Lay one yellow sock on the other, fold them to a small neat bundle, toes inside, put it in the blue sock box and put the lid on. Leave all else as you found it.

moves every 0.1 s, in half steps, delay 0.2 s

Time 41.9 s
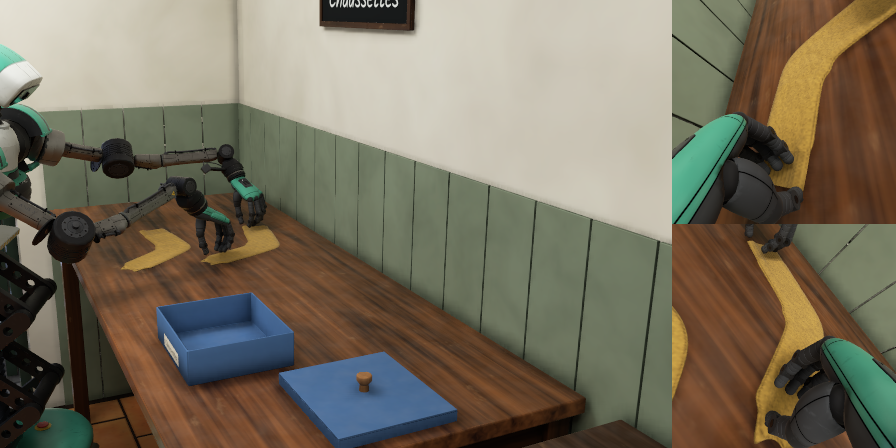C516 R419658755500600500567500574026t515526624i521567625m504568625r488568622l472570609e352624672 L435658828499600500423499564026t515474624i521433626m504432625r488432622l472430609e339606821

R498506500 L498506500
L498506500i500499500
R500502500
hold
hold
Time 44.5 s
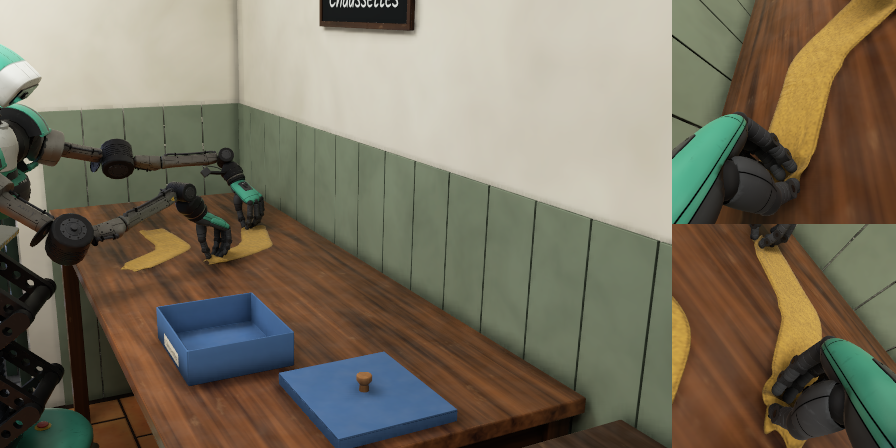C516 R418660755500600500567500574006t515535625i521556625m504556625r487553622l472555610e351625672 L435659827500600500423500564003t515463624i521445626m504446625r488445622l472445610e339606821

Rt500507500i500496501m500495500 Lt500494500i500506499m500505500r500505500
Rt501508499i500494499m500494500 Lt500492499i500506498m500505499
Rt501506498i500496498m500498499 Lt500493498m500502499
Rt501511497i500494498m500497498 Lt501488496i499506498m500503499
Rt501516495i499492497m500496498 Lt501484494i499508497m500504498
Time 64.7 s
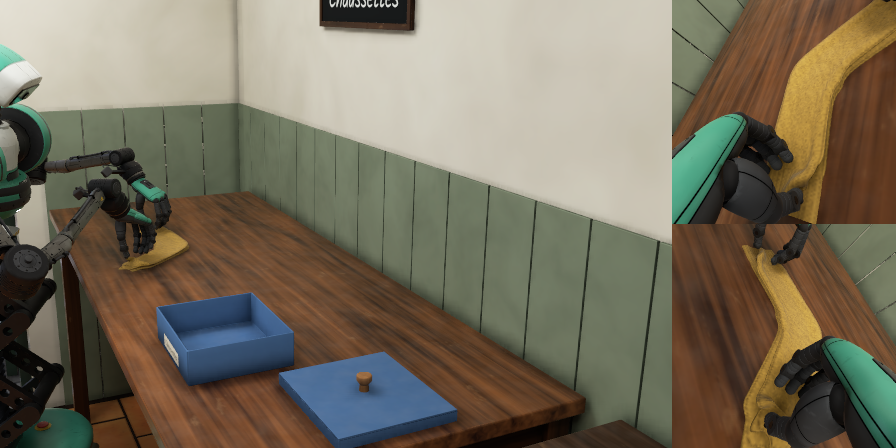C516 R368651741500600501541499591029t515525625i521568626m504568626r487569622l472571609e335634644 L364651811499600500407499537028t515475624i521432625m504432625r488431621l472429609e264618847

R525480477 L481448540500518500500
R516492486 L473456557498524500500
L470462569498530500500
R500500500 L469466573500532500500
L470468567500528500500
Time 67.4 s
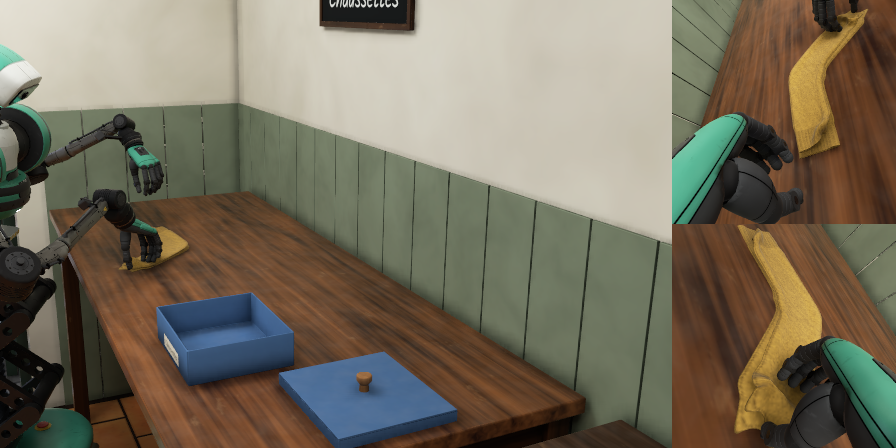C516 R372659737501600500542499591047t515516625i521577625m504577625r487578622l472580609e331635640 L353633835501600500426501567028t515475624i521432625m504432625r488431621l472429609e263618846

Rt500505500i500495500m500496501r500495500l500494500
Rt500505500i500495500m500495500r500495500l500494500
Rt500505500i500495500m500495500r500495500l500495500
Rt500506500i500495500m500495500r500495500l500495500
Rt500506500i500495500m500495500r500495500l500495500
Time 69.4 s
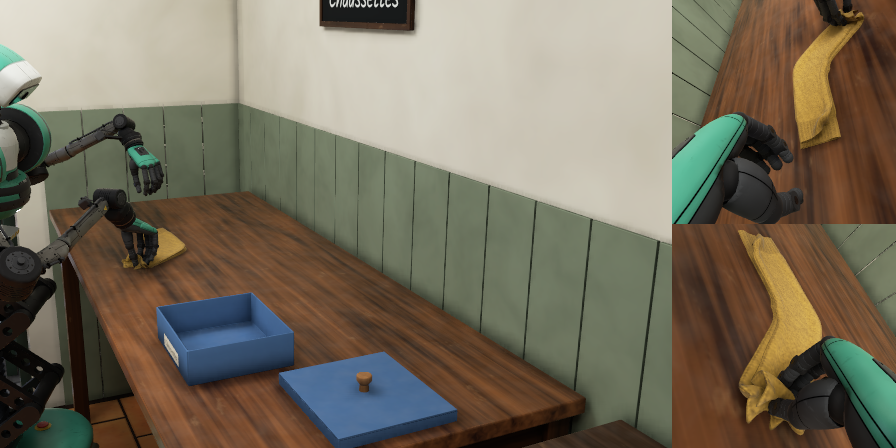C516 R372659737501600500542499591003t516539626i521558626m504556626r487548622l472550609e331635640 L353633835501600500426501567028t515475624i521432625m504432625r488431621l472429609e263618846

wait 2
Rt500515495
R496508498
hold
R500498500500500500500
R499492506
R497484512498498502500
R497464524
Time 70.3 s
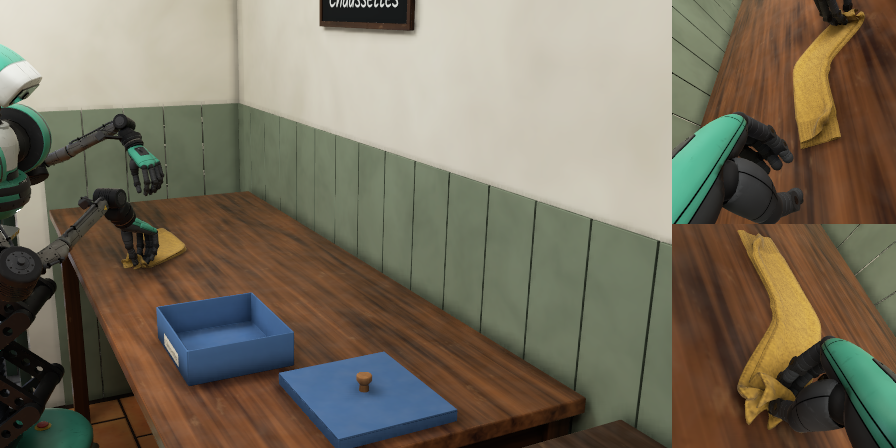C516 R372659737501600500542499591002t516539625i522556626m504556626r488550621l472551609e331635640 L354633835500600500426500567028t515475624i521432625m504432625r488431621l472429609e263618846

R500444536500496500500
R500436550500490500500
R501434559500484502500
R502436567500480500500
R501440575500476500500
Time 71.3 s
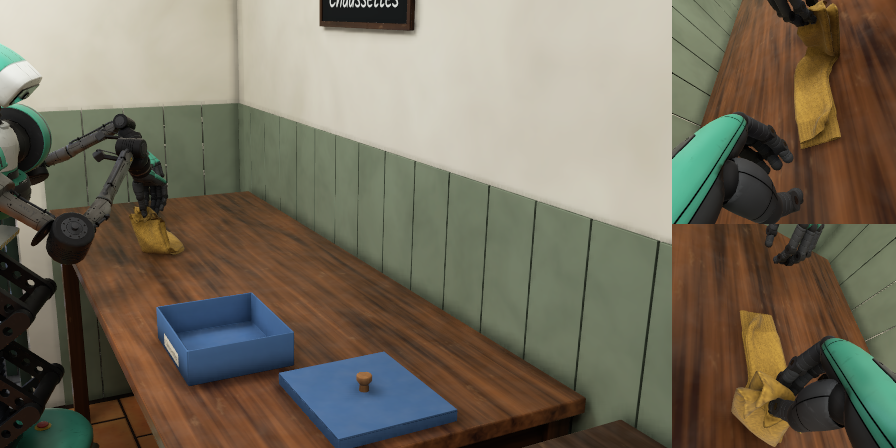C516 R372632771500600498513502599002t516539625i522556626m504556626r488549621l472551609e352623676 L354633835500600500426500567028t515475624i521432625m504432625r488431621l472429609e263618846

R502546583502498500500e498488556
R503552577502496500500e507472543
R504552571502492498500e512460536
R503550557502484498500e508464533
R503544543502476498500e502474532
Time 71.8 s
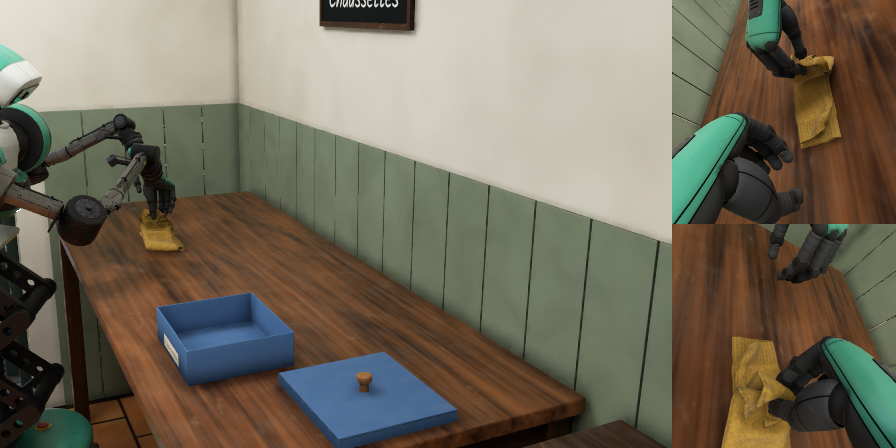C516 R373642791499600498508502600002t516539625i522556626m504556626r488549621l472551609e353618689 L354633835500600500426500567028t515475624i521432625m504432625r488431621l472429609e263618846

R501538528502470500500e499480530
R502534518502470500500e499482526
R503524512502476500500e498486520
R501514508502484500500e498492516
R500506504500492500500e499496508
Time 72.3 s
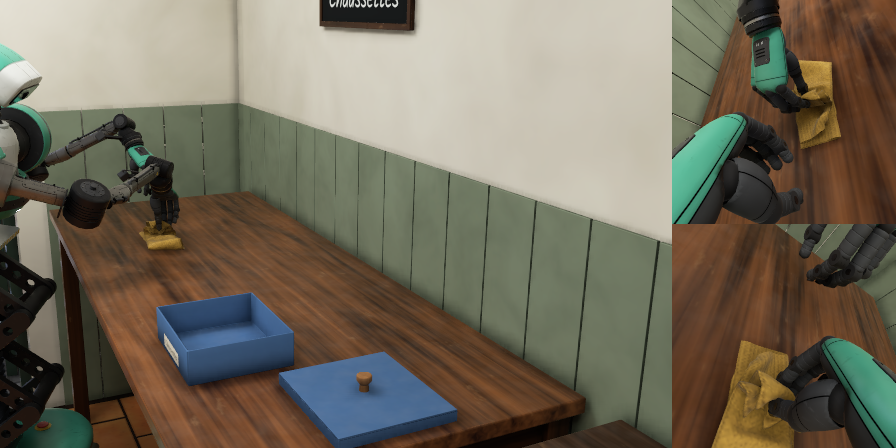C516 R373653801500600499484501599002t516539625i522556626m504556626r488549621l472551609e354610698 L354633835500600500426500567028t515475624i521432625m504432625r488431621l472429609e263618846

Re500498502
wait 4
R500500500
hold
hold
hold
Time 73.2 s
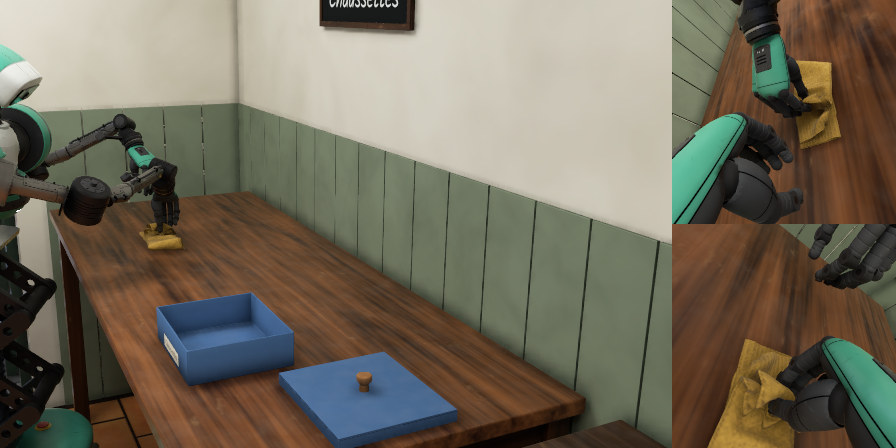C516 R374654802500600499479501598002t516539625i522556626m504556626r488549621l472551609e353609701 L354633835500600500426500567028t515475624i521432625m504432625r488431621l472429609e263619846

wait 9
Lt500501500r500499500
Rt499508498i499498500m500502500r499506502l498506502 Li500499500m500499500l500499500
Rt498482502i500520503m499517503r498526505l496526503e502494498
Rt499456500i499535502m499538502r498548502l498545497
Rt500449498i500541499m500541500r499547498l502544491
Ri500531495r502530496l504525492
Rm500517497r502514496l503511494
Rm500508498l501504497
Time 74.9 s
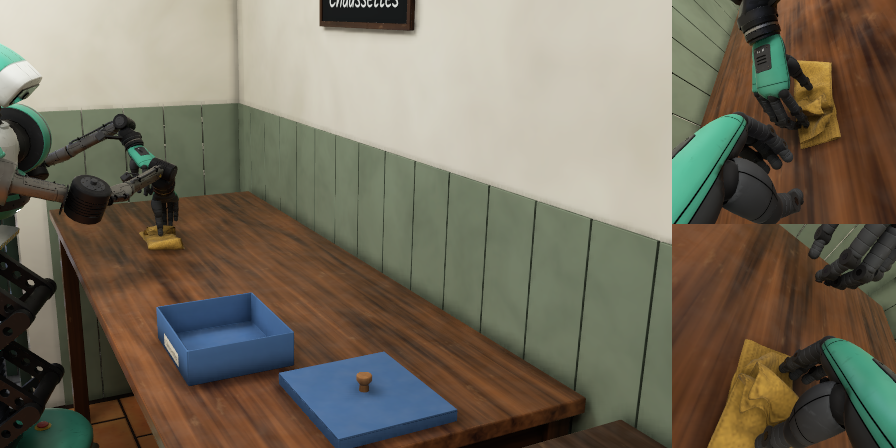C516 R374654802500600499479501598083t515497626i521595627m504595628r486598624l470598606e354608701 L354633835500600500426500567029t515475624i521431625m504431625r487430621l472428609e263618846

hold
Rr500501500
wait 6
Re504490496
hold
Re506488497
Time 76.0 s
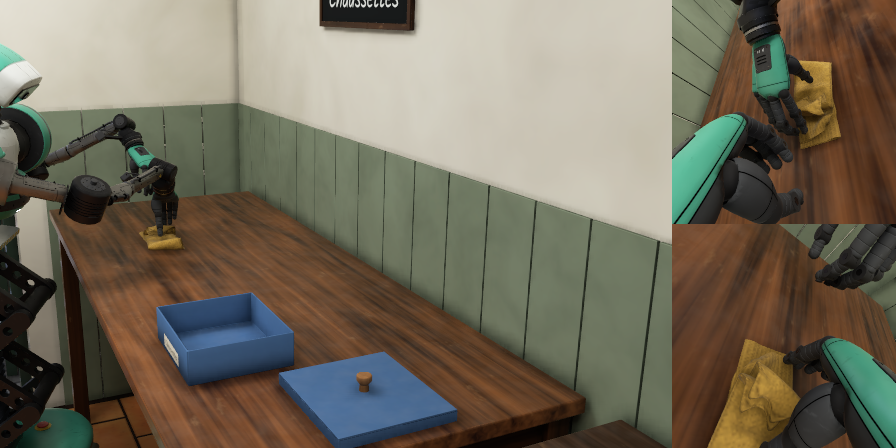C516 R374654802500600499479501598096t516488623i521603625m504606626r487607621l472601604e354608701 L354633835500600500426500567029t515475624i521431625m504431625r487430621l472428609e263618846

R500498500
Re504488498
hold
Re504486498
R498488500
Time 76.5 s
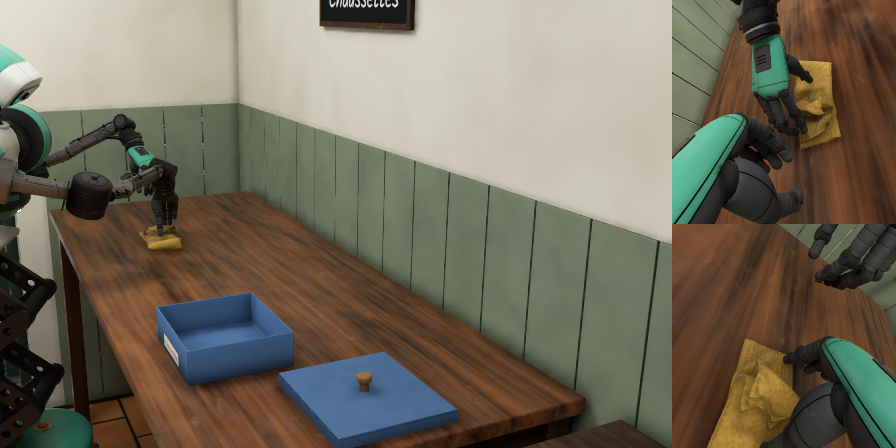C516 R374654802500600499479501598096t516488623i521603625m504606626r487607621l472601604e355605700 L354633835500600500426501567029t515475624i521431625m504431625r487430621l472428609e263619846

R500470500e509468495
R503446494e516448488
R506422483500504500500e519444478
R515426457500508500500
R528448429500512500500
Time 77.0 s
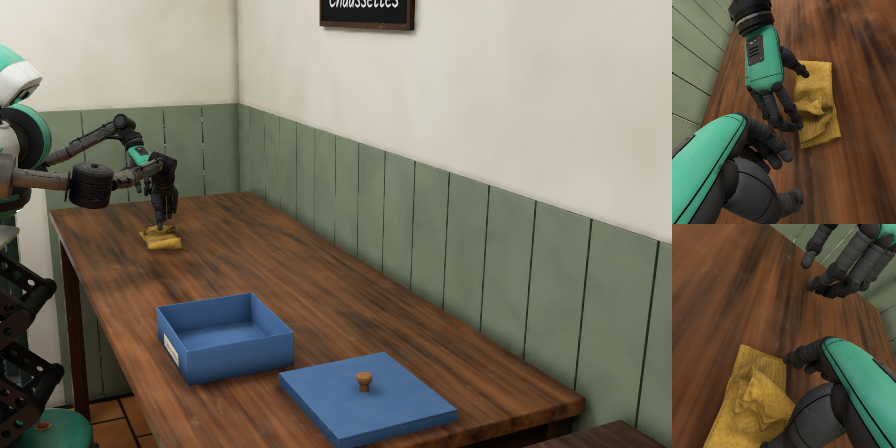C516 R374646801500600499479501598096t516488623i521603625m504606626r487607621l472601604e359595697 L354633835500600500426500567029t515475624i521431625m504431625r487430621l472428609e263619846

R539472410500518500500 L505500491500504500500
R541484404500520500500e514490401 L513498475500508500500
R540490402500518500500e507496406 L526498453502516500500
R540492402500518500500e498506409 L536498430502526500500
R542492402500518502500e492506412 L546496417500532500500
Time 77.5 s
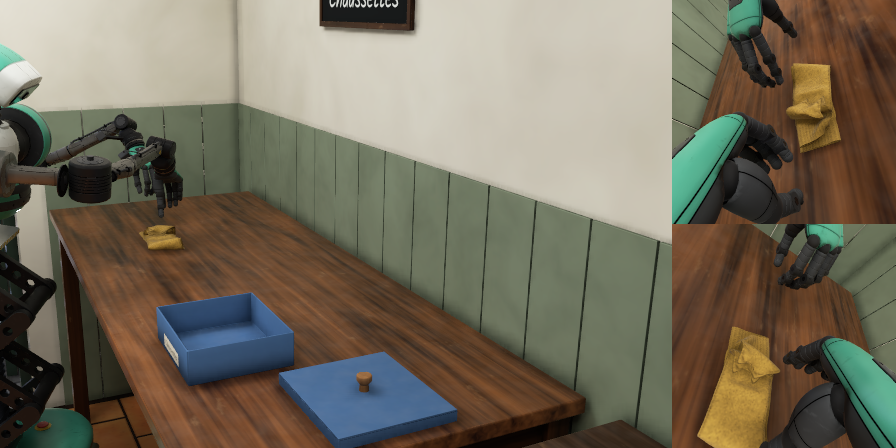C516 R382635782500600500492500600096t516488623i521603625m504606626r487607621l472601604e363591678 L355633832500600500428501570030t515475624i521431625m504431625r487430621l472428609e264617847

R542492402500518502500e488498416 L549496411500534500500
R534492415498516500500 L541498422500530500500
R525494438498512500500 L531498443498522500500
R520496452500510500500 L523498458498516498500e538344504
R517496456500508500500 L522498462498514498500e546364487
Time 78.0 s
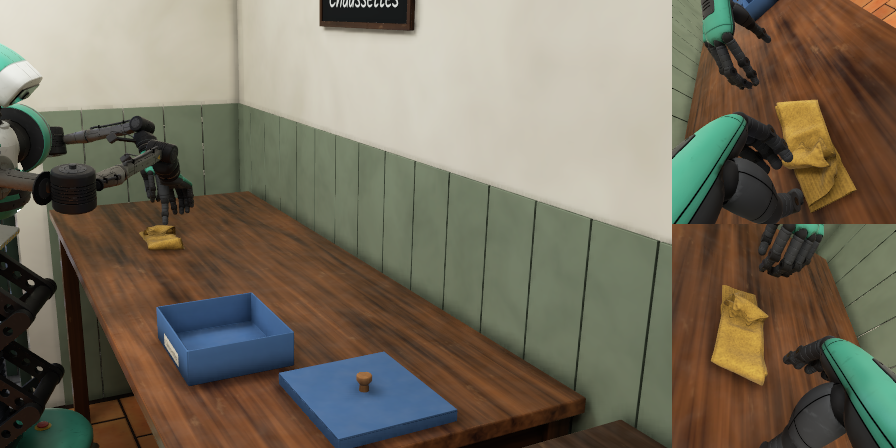C516 R392633756500600500509500600096t516488623i521603625m504606626r487607621l472601604e360591655 L366632811499600501451499587030t515475624i521431625m504431625r487430621l472428609e278596856

R520494446500510500500 L530500449498518500500
R533492425500514500500 L541502428500526500500
R539492408500518500500 L547510409500534500500
R542492402500518500500 L546518403498536498500
R540492402500518502500e470490446 L541528404496536498500
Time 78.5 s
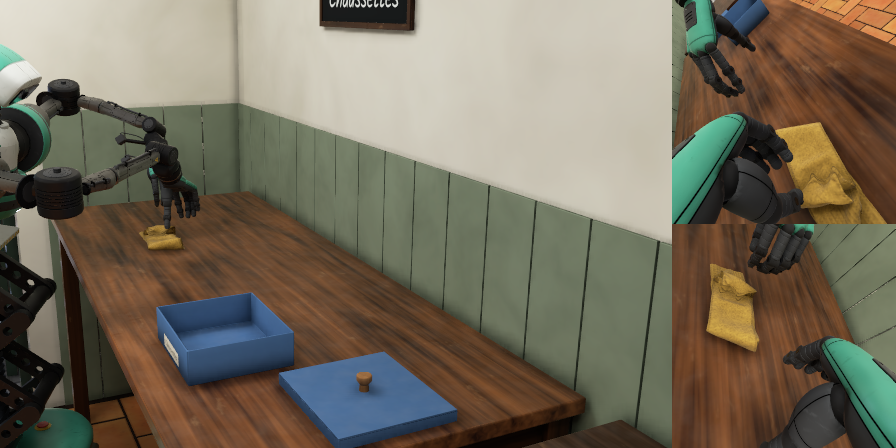C516 R399632741501600500520500598096t516488623i521603625m504606626r487607621l472601604e356591643 L374633797499600501467499594030t515475624i521431625m504431625r487430621l472428609e295562852

R537490406498518502500 L539536410498536500500e598516451
R534490415498518500500 L534536419498532500500
R527494439500512498500 L523528440498524498500
R516496464500506500500 L512516463498514498500
R506496485 L504506484
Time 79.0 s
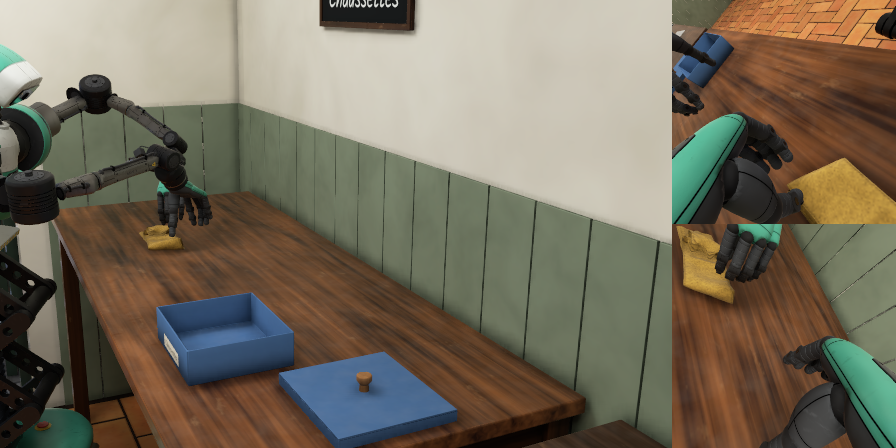C516 R409630715500600500536500593096t516488623i521603625m504606626r487607621l472601604e348590629 L385640773499600501499499600030t515475624i521431625m504431625r487430621l472428609e323560838

L500500498498502500500
R498500502
hold
hold
hold
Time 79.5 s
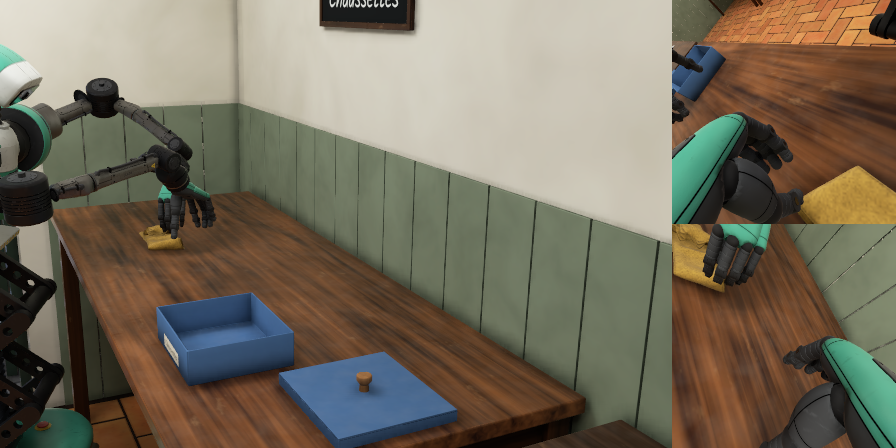C516 R411629710500600500539500592096t516488623i521603625m504606626r487607621l472601604e347590627 L386642769500600500505500600030t515475624i521431625m504431625r487430621l472428609e328562835

hold
L500500500
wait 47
L496504504
L486516513
L477532522
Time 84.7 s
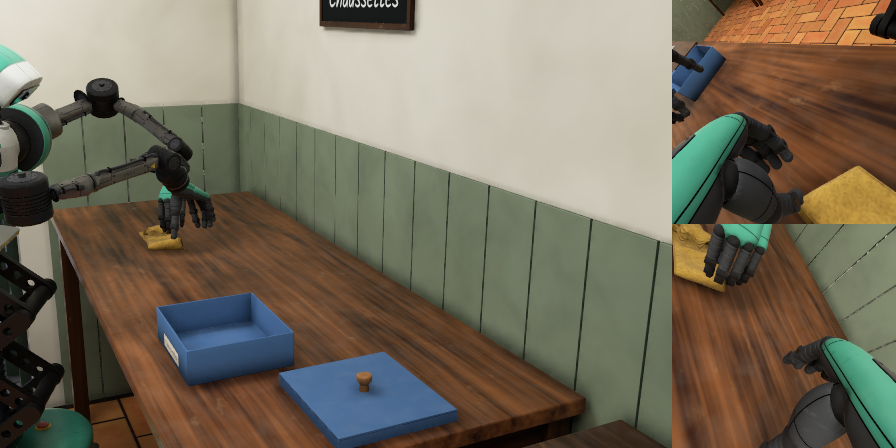C516 R411629710500600500539500592096t516488623i521603625m504606626r487607621l472601604e347590627 L386643769500600500505500600030t515475624i521431625m504431625r487430621l472428609e328562835

L473548525498500498500
L475554521
L487548511500500500500
L498532502
L500518500
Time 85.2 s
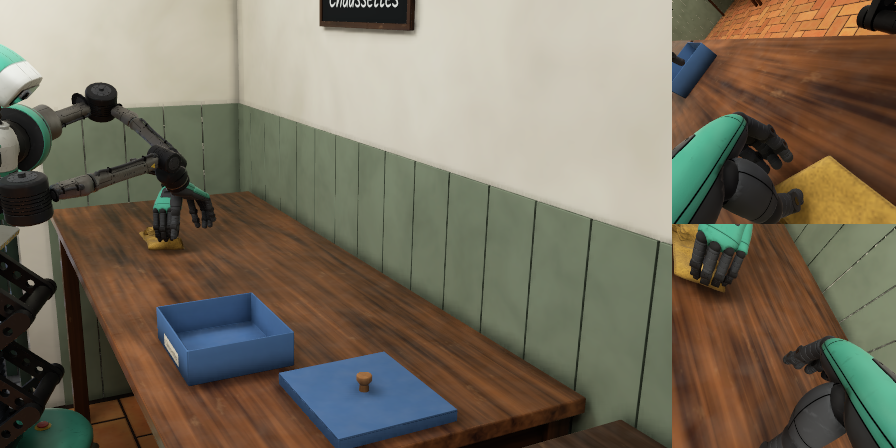C516 R411629710500600500539500592096t516488623i521603625m504606626r487607621l472601604e347590627 L381654774501600500505500600030t515475624i521431625m504431625r487430621l472428609e325567839

L500508500
L500506500
hold
hold
hold
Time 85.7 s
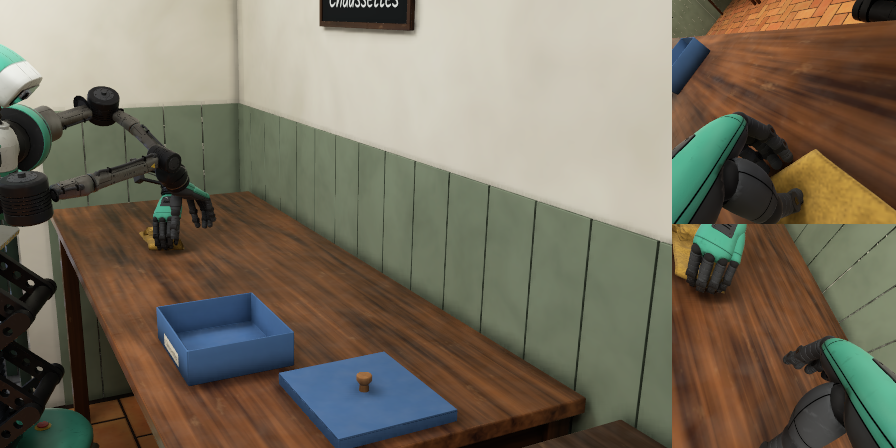C516 R411629710500600500539500592096t516488623i521603625m504606626r487607621l472601604e347590627 L381657774500600500505500600029t515475624i521431625m504431625r487430621l472428609e326569839

hold
Lt501501500
hold
L498504500
Lt500502500
hold
hold
L500504502
Lt501501501
hold
L498504500
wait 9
Lt501502500
hold
hold
Lt501498500i500503500m500503500r500503500l500503500
Lt500496500i500504500m500504500r500505500l500505500
Li500504500m500504500l500505500
Lt500496500i500504500m500505500r500505500l500505500
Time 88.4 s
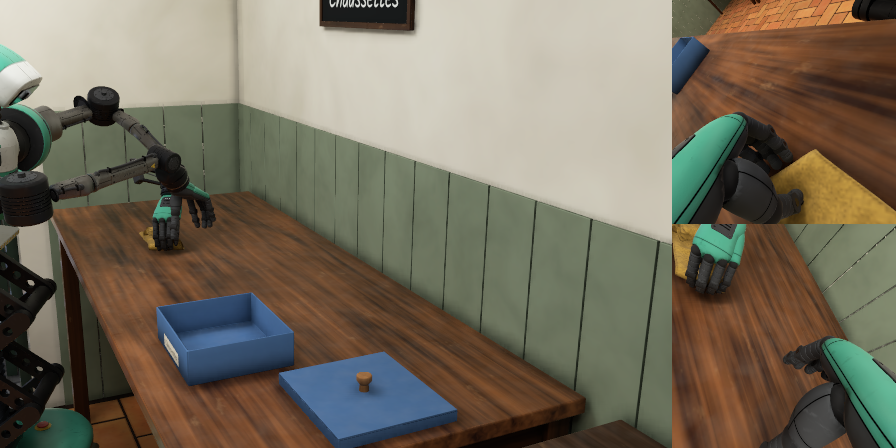C516 R411629710500600500539500592096t516488623i521603625m504606626r487607621l472601604e347590627 L381658774501600500505500600029t515476624i521431625m504431625r488431621l472428609e326569839

Lt500495500i500504500m500504500r500505500l500506500
Li500504500m500505500l500506500
Lt501494500i500505500m500505500r500505500l500506500
Lt501494500i500505500m500505500r500505500l500506500
Lt501496500i500505500m500505500r500505500l500506500
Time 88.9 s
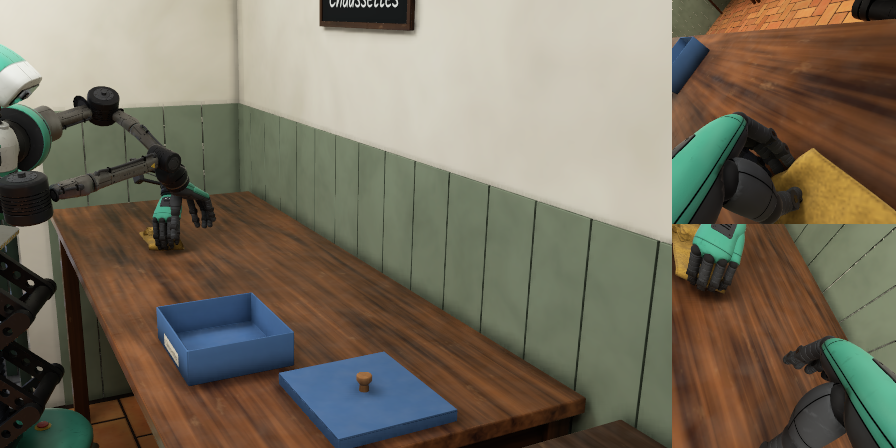C516 R411629710500600500539500592096t516488623i521603625m504606626r487607621l472601604e347590627 L381658774501600500505500600020t514473625i521438625m504438625r488439621l472438609e326569839

Lt501499499i500505500m500505500r500505500l501506500
Li500506500m500505500r500505500l501506500
Li500506500m500505500r500505500l500506500
Li500506499m500505500r500505500
Li500507499m500506500r500505500
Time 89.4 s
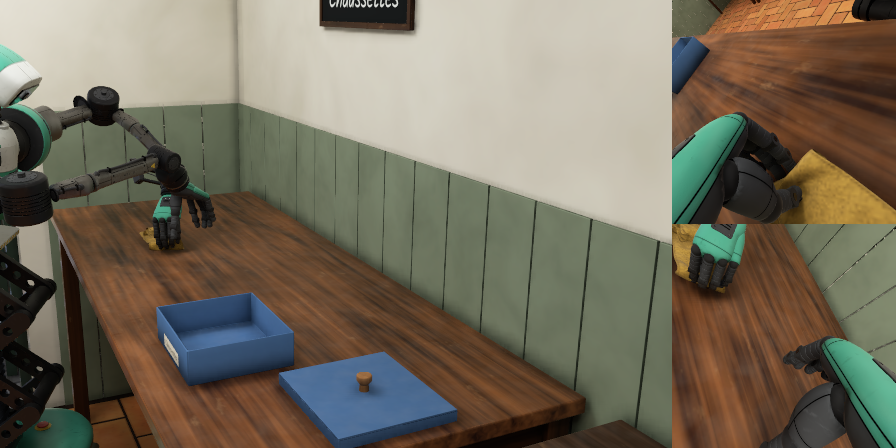C516 R411629710500600500539500592096t516488623i521603625m504606626r487607621l472601604e347590627 L381658774501600500505500600012t515472624i521445626m504446626r487447622l473448610e326569839

Lt500497500i500503499m500501499
Lt501492499i499503499m500501499
Lt501487497i499505498m500502498
Lt502485497i499506498
hold
Lt502487497i500506498m501503499
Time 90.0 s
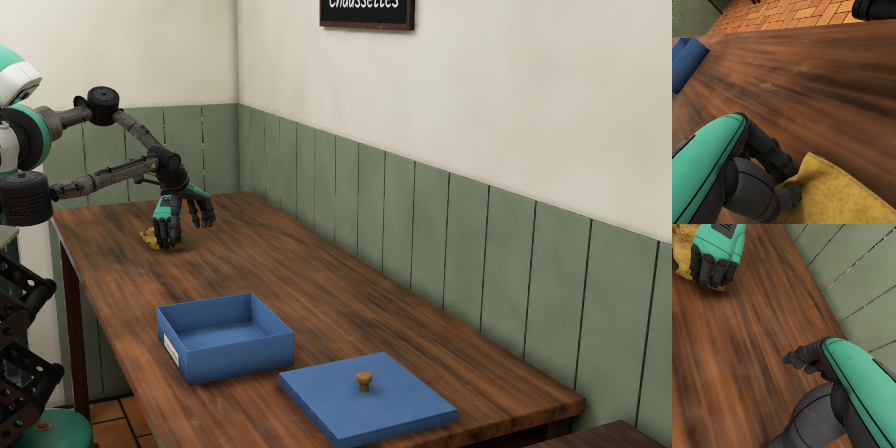C516 R411629710500600500539500592096t516488623i521603625m504606626r487607621l472601604e347590627 L381658774501600500505500600004t514470624i521451625m504450625r487453622l472451610e326569839

Lt502487497i500507497m501504499
hold
Li499507497
Lm500504498
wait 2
L498486504
L493470511
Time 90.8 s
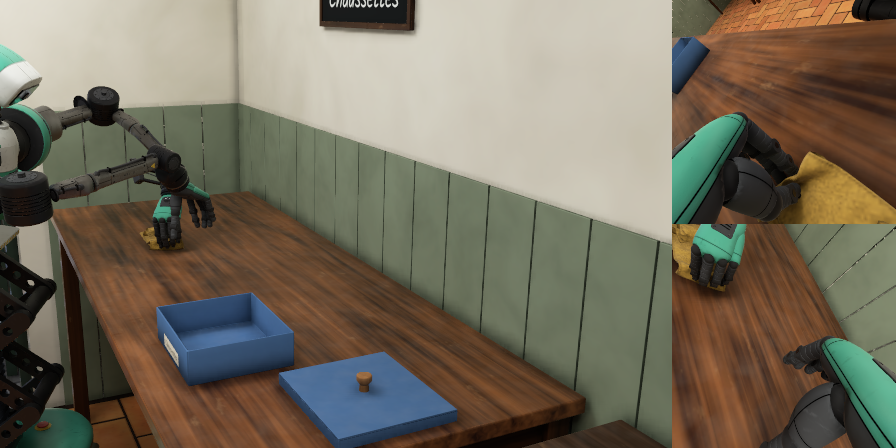C516 R411629710500600500539500592096t516488623i521603625m504606626r487607621l472601604e347590627 L381658774501600500505500600003t515469624i522451625m504450625r487452622l472451610e326569839

L487450525500492500500
L482436536500482500500t501487496
L479444542500474500500
L477462546500466502500
L479474546500462502500
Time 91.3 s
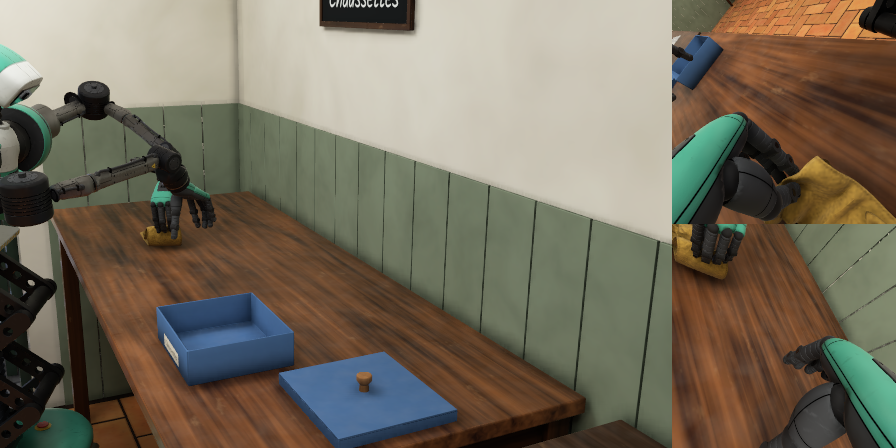C516 R411629710500600500539500592096t516488623i521603625m504606626r487607621l472601604e347590627 L377645781501600500493500600002t514468624i522451625m504450625r487452622l472451610e314564845

L478478548500464500500
L471482561500468500500
L463490576500470502500
L458504584500480502500
L459518580500488502500
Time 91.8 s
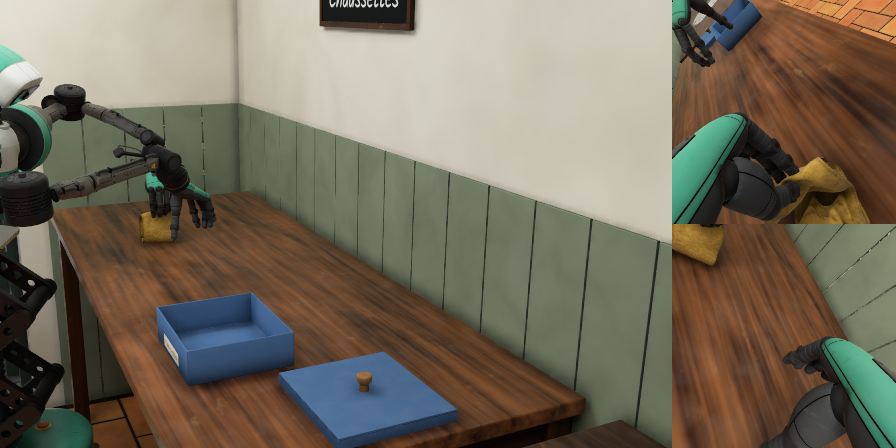C516 R411629710500600500539500592096t516488623i521603625m504606626r487607621l472601604e347590627 L370640797500600499462501592002t514468624i522451625m504450625r487452622l472451610e290572855

L469528561502482502500
L479530538502470502500
L488528521504464502500
L492526513504464500500m500505498
L495524509502464500500
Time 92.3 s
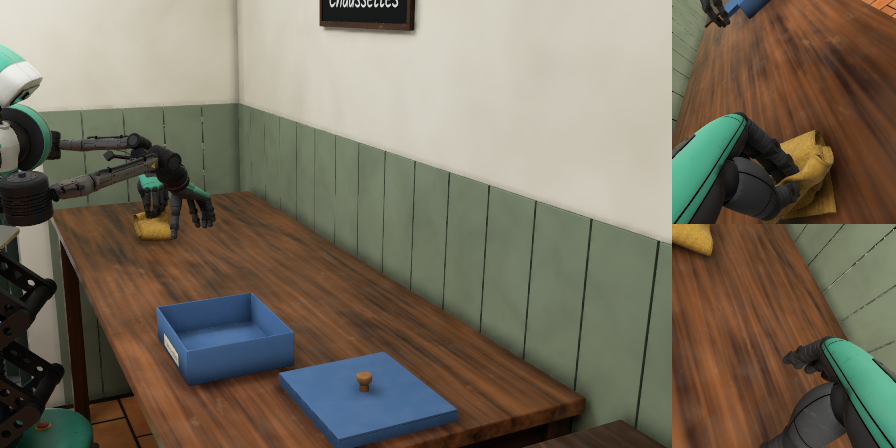C516 R411629710500600500539500592096t516488623i521603625m504606626r487607621l472601604e347590627 L363646810500600499442501581002t514468624i522451625m504450625r487452622l472451610e271604854

L495524507500466500500e469520488
L497518506500474500500i499508497
L498512504500484500500
L500504500500492500500
Lm501505498
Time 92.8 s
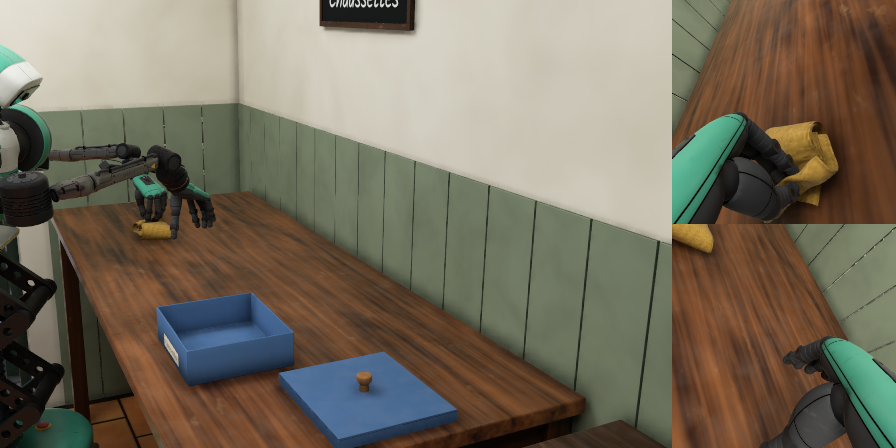C516 R411629710500600500539500592096t516488623i521603625m504606626r487607621l472601604e347590627 L362651812500600499423501564002t513468624i522451625m503451626r487452622l472451610e265609851

hold
hold
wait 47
R494500513
R486500533 Lt502490498i499503499m501500499r500496500l499496500
R473502557 Lt502500499i500488502m500489500r500489501l499490501
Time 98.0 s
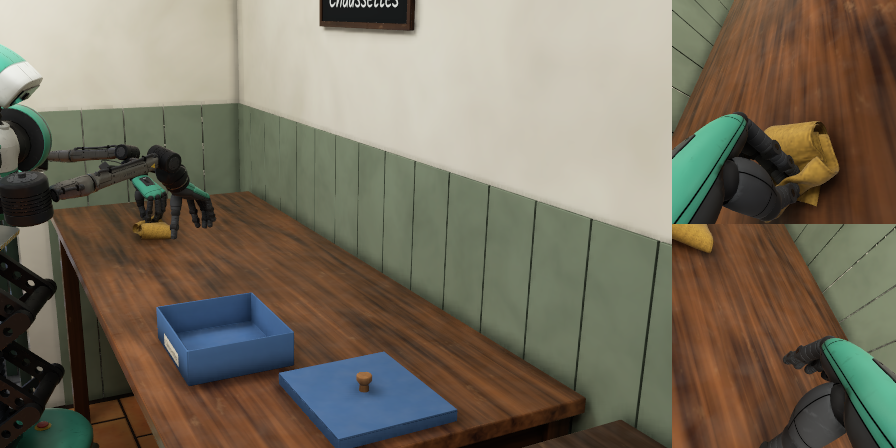C516 R411629710500600500539500592096t516488623i521603625m504606626r487607621l472601604e347590627 L362652812500600499421501562002t513468624i522451625m503451626r487452622l472451610e264610851

R465504576 Lt502507500i499482501m500483500r500480500l500479500
R460504588e524494535 Lt501510500i499480500m500480500r500484500
R459504592 Lm500488499r501492499l501490499
R459504592 Lr500494500l501494499
R459504592 Lr500496500
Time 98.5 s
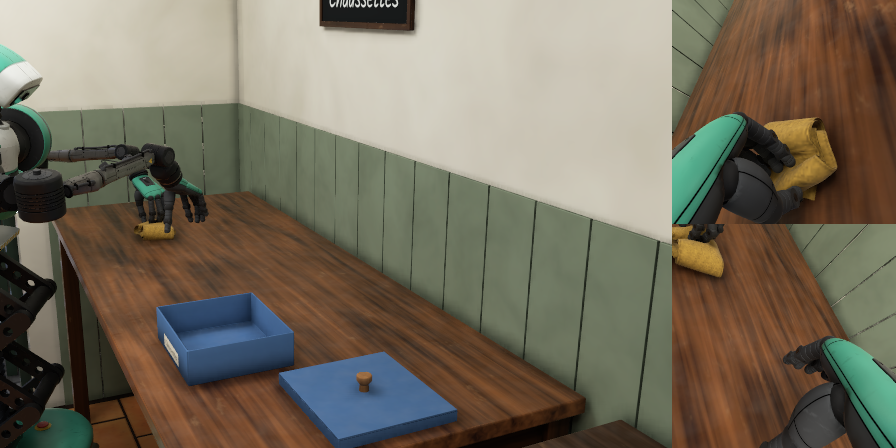C516 R403630729500600500539500592096t516488623i521603625m504606626r487607621l472601604e351590634 L362652812500600499421501562026t515475624i521434626m504432626r487434622l472431610e264610851

R459504592 L500498500
R459504590e525494561 L500494500
R457504590e523492565 L498480500
R457504592e520496571 L498462502
R457506592500502498500e516498572 L497436512500498500500
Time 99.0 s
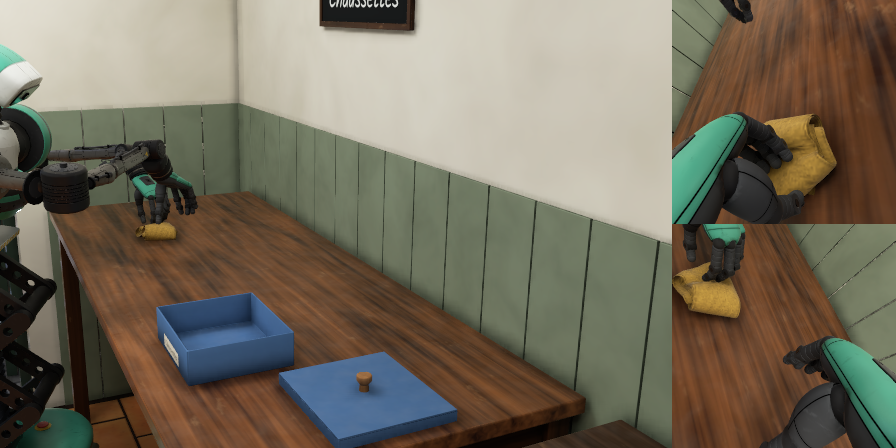C516 R391632757500600499539501592096t516488623i521603625m504606626r487607621l472601604e360589653 L362650812500600499421500562032t515477624i521430626m504430625r487429622l472427609e264609851

R459506590500504498500e513498578 L493420527500494500500
R459508590502510500500e508498584 L486428555500490500500
R459510590502518500500e502498585 L477448580502488500500
R462514582502526500500e497498582 L473462596502486500500
R468518571500532498500 L472472599500484500500
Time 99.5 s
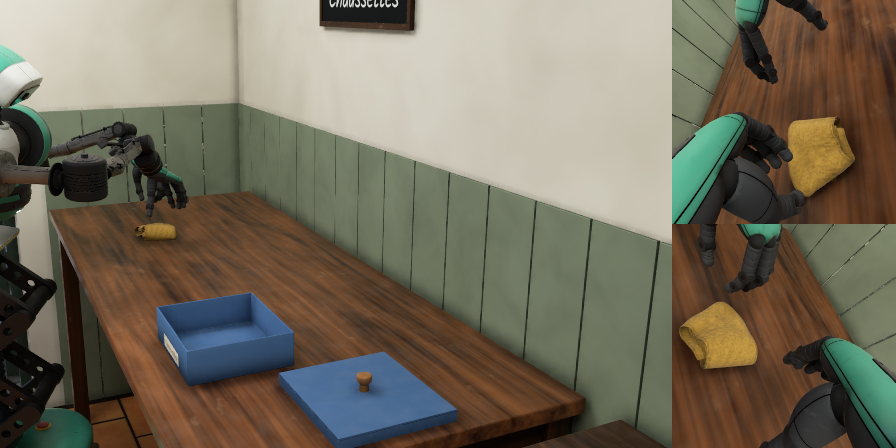C516 R381634779500600499544500590096t516488623i521603625m504606626r487607621l472601604e363588671 L360634821501600500418501558033t515477624i521429626m504430625r487429622l472427609e264611850

R473518561500534498500 L473474597500484502500
R473518555502536500500 L475474592502486502500
R476518552502536500500 L482480570502490500500
R478516550500532500500 L489488547502494500500
R481510538500524498500 L493494523
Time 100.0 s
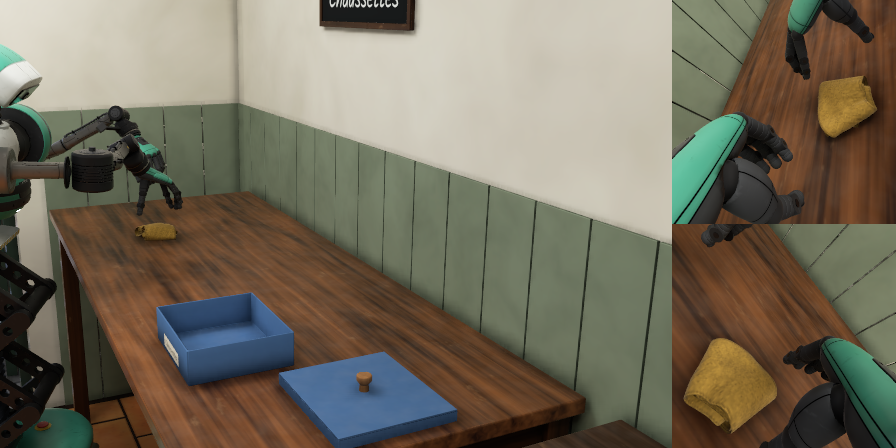C516 R372639798500600500569500572096t516488623i521603625m504606626r487607621l472601604e361589692 L352626847501600500411500546033t515477624i521429626m504430625r487429622l472427609e260615847

R487506523502516498500 L497498508
R495502509
R500500502500502500500
R500500500
hold
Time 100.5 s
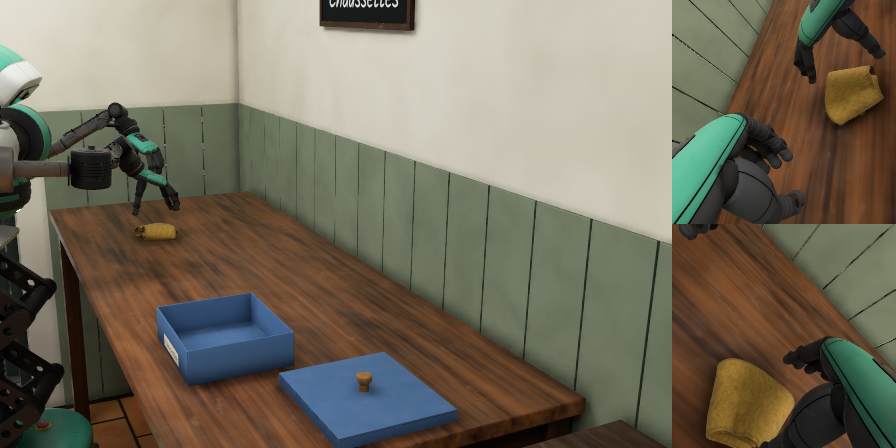C516 R369641805500600500580500560096t516488623i521603625m504606626r487607621l472601604e356590704 L351625851500600501410500544033t515477624i521429626m504430625r487429622l472427609e260615847

hold
hold
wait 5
L500498500500498500500
hold
L500500500500500500500
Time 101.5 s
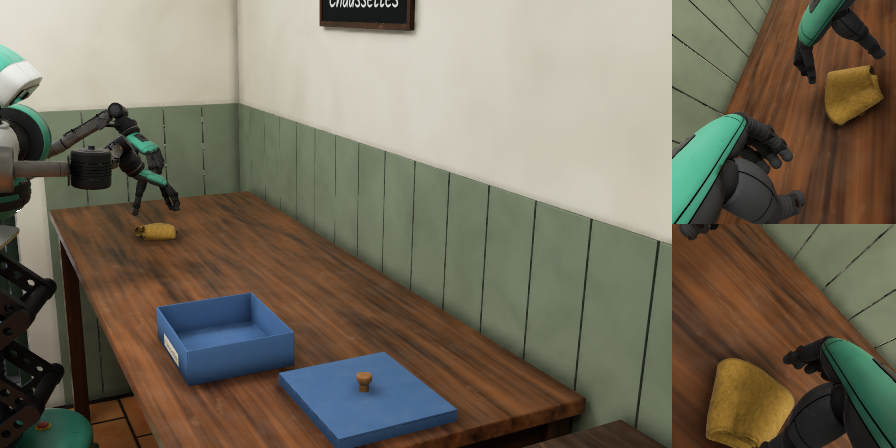C516 R369641805500600500580500560096t516488623i521603625m504606626r487607621l472601604e356590704 L351625851500600501410500544033t515477624i521429626m504430625r487429622l472427609e260615847

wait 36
R498502502
R491512509502500498500
R484526514502498498500
R482542516502498498500
R486552513
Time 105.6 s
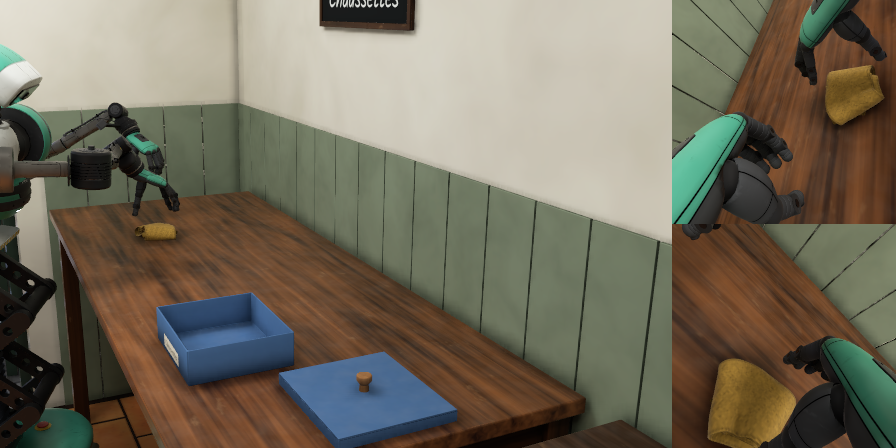C516 R368643806501600501580499560096t516488623i521603625m504606626r487607621l472601604e355591706 L351625851500600501410500544033t515477624i521429626m504430625r487429622l472427609e260615847

R493554507502500498500
R500548502
R500542498
R500532498
R500520500
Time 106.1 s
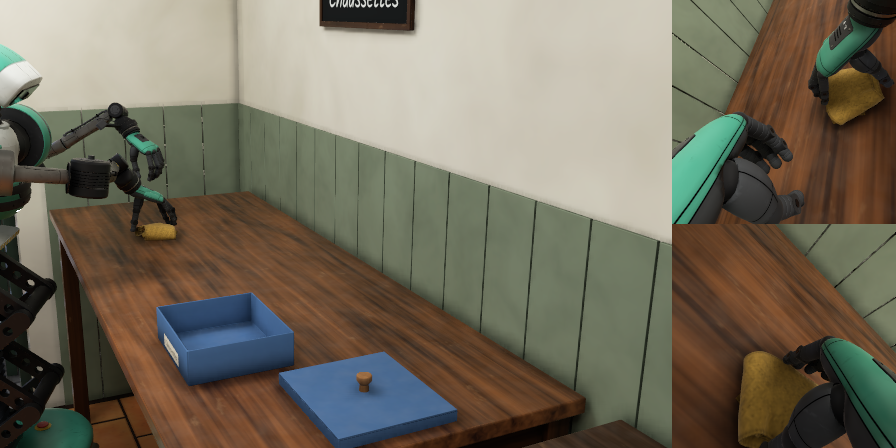C516 R366655809502600502580497560096t516488623i521603625m504606626r487607621l472601604e353597708 L351625851500600501410500544033t515477624i521429626m504430625r487429622l472427609e260615847

R500508500
R500506500i500503499
Ri500504499
hold
Rt499500500
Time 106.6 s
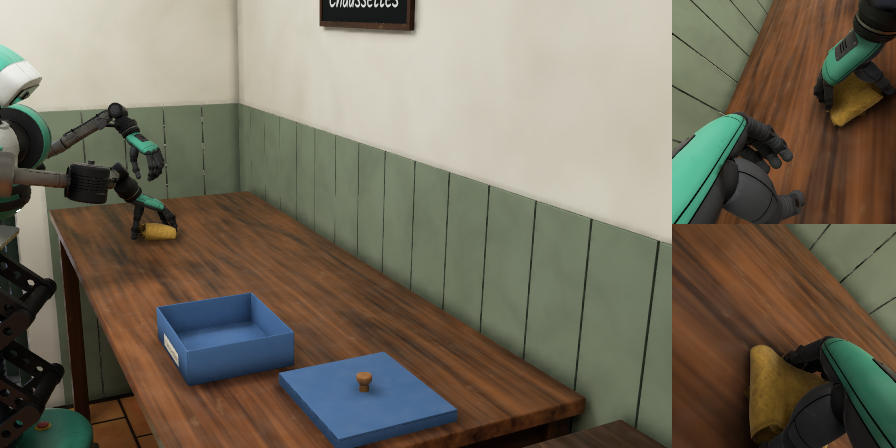C516 R366660809503600502580497560096t516488623i521605625m504606626r487607621l472601604e353600708 L351625851500600501410500544033t515477624i521429626m504430625r487429622l472427609e260615847

hold
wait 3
Rt500501500i500497501m500499499r500499500l500501500
Rt500506502i500489502m500494500r500494500l500494503
Rt500511502i500484502m500488500r500488500l500490505
Rt500517502i500485501m500487501r500488500l500492504
